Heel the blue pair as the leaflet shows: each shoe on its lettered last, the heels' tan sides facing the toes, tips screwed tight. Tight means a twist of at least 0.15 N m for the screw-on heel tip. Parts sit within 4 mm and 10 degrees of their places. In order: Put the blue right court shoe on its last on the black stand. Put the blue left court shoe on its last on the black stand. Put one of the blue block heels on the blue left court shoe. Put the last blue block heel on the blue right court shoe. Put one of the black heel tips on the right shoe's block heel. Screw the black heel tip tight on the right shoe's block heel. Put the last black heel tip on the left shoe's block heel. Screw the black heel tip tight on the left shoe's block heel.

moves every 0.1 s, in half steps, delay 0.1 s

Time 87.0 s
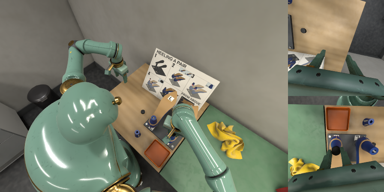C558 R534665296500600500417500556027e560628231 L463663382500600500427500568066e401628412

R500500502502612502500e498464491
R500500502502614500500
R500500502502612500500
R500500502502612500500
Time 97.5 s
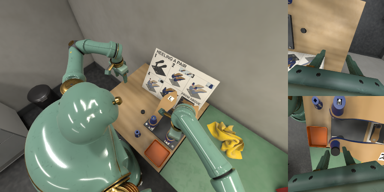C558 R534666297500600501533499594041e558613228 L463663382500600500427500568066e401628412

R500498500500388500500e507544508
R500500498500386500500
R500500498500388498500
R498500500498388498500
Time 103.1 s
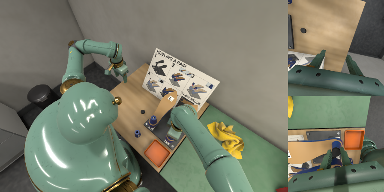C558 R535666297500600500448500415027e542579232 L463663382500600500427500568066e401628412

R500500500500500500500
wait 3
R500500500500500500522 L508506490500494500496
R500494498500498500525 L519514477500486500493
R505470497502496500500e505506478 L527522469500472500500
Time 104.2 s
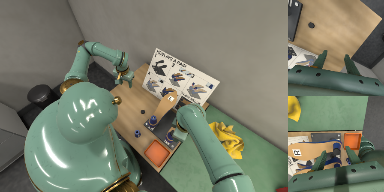C558 R540656292501600501449501414066e543580224 L471670373500600500408500539051e413630414

R579476425e509550418 L541528453500440500496
R570480433498500500500e506546436 L537530453500440500500
R554484446e503538456 L536530455498440498500
R531492468 L538530455498440498500
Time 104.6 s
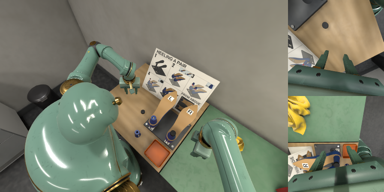C558 R554652278500600501450501414066e545591206 L479676364499600500400499501047e428631414

L538530455498440500500
L539530453498438500500
L538530455500440500503
L536528457500446498500
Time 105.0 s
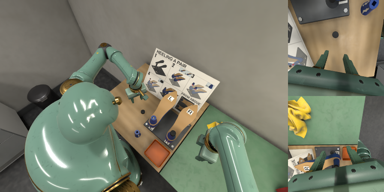C558 R558651274500600501450501414066e545593203 L488684353499600500412499452047e442632411

L533526460498454498496
L528522465498466500500
L522516474498480500500
L514508484500490498500
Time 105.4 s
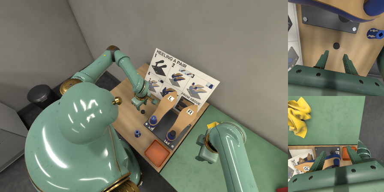C558 R558651274500600500450500414066e545593203 L495689345499600500430499428046e454633406

hold
hold
hold
hold
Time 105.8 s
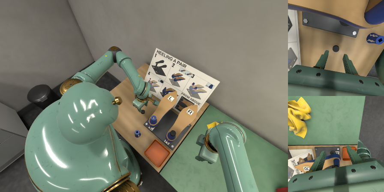C558 R558651274500600500450500414066e545593203 L496690344500600500432500426046e456634404

hold
L498524502
L498550502e492546498
L498558502
L498552500
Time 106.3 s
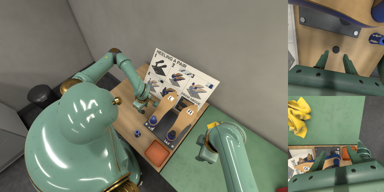C558 R558651274500600500450500414066e545593203 L496695344499600500432500427046e456638404

L498540500500500500500
L498526500
hold
L500502500
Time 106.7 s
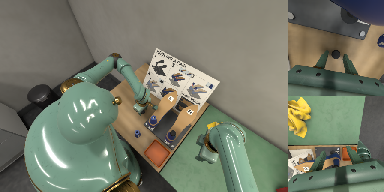C558 R558651274500600500450500414066e545593203 L496703344499600500432499427046e454645403

hold
L500500498500500500460
L498500498500500500460
L498500500500500500462
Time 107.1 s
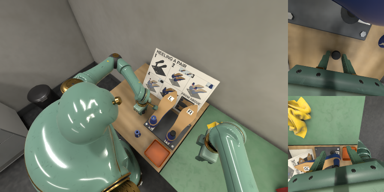C558 R558651274500600500450500414066e545593203 L496704344499600500432499427028e454645403

hold
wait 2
L500488500
L500474500
L501462496500498500500
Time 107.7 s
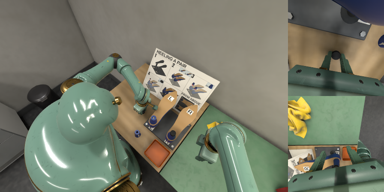C558 R558651274500600500450500414066e545593203 L496704344499600500432499427027e455645403

L502454492500492500500
L507446487500478500500
L510442480500466500500
L514442474500454500500
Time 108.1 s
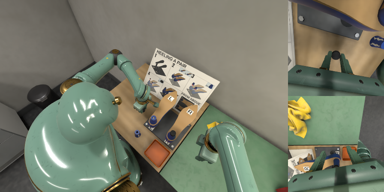C558 R558651274500600500450500414066e545593203 L496696343500600500436500423027e457637403

L514442472500444500500e530442484
L516442473498438500500
L516442473498438500500
L514442472500438500500
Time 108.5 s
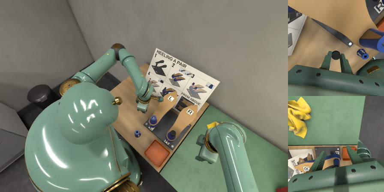C558 R558651274500600500450500414066e545593203 L500682337500600500473500404027e463624400

L514442472500438500500
L514442472498438500500
L516444471498438500500e511438470
L520450465498438500500e516442465
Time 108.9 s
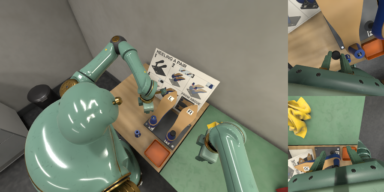C558 R558651274500600500450500414066e545593203 L503670331500600500519500402027e467608394

L523458460500440500500e518444455
L523470458500444500500e521452451
L521482459500450498500e520464455
L517490467498464498500
